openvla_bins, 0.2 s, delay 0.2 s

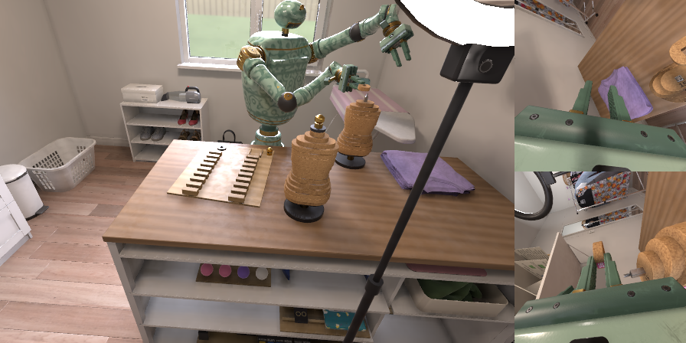R 437 -364 1117, 31 57 -76, -3 81 59, 15. L 572 -435 1033, 20 96 -20, -44 27 86, 29. Base. Camera 1443, 5 -84 -53

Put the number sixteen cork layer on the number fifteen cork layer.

133 130 136 125 128 129 17 128 128 128 128 128 128 67 128 128 128
